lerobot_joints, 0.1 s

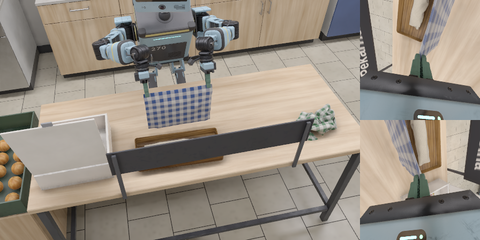R joints 137 27 -84 70 83 -89 -47, 682 -191 280, 43 1 -90, 90 -1 43, 2. L joints 140 18 -89 65 86 -87 -44, 684 122 278, 42 -1 -91, -91 1 -42, 3. Torso joints 363. Base. Camera 1964 -249 1386, -69 12 -71, 20 98 -3
{"right_j1.pos": 137.4, "right_j2.pos": 27.2, "right_j3.pos": -84.0, "right_j4.pos": 69.7, "right_j5.pos": 82.9, "right_j6.pos": -89.2, "right_j7.pos": -47.0, "right_grip.pos": 2, "left_j1.pos": 139.8, "left_j2.pos": 17.9, "left_j3.pos": -88.9, "left_j4.pos": 64.7, "left_j5.pos": 85.8, "left_j6.pos": -87.1, "left_j7.pos": -43.5, "left_grip.pos": 2, "t1.pos": 362.6, "forward.pos": 0.0, "left.pos": 0.0, "turn_left.pos": 0.0}

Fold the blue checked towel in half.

{"right_j1.pos": 137.4, "right_j2.pos": 27.2, "right_j3.pos": -84.0, "right_j4.pos": 69.8, "right_j5.pos": 82.8, "right_j6.pos": -89.1, "right_j7.pos": -47.0, "right_grip.pos": 1, "left_j1.pos": 139.9, "left_j2.pos": 18.0, "left_j3.pos": -88.9, "left_j4.pos": 64.7, "left_j5.pos": 85.8, "left_j6.pos": -87.1, "left_j7.pos": -43.5, "left_grip.pos": 5, "t1.pos": 362.6, "forward.pos": 0.0, "left.pos": 0.1, "turn_left.pos": 0.0}
